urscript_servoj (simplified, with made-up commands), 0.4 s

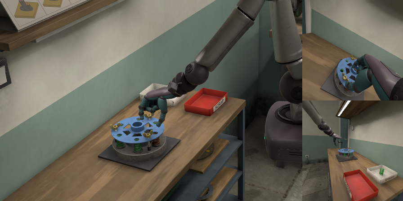R joints -4 15 15 123 68 -19 -41, 534 114 998, 25 16 -95, 94 -26 21, 31, tips 15 15 124, 15 79 125, 6 44 74, -10 40 65, -22 39 59. Torso joints 676. Camera 80 1542 1815, 27 -85 -44, -96 -26 -8
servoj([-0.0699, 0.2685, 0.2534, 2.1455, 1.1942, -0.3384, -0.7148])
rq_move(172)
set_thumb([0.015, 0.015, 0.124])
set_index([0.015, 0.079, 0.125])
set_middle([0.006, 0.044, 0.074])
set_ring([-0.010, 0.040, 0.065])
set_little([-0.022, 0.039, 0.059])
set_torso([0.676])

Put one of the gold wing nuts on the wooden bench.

servoj([-0.0961, 0.3194, 0.2750, 2.0286, 1.8175, -0.4537, -1.0358])
rq_move(182)
set_thumb([0.015, 0.017, 0.124])
set_index([0.015, 0.077, 0.125])
set_middle([0.006, 0.044, 0.073])
set_ring([-0.011, 0.040, 0.066])
set_little([-0.021, 0.039, 0.059])
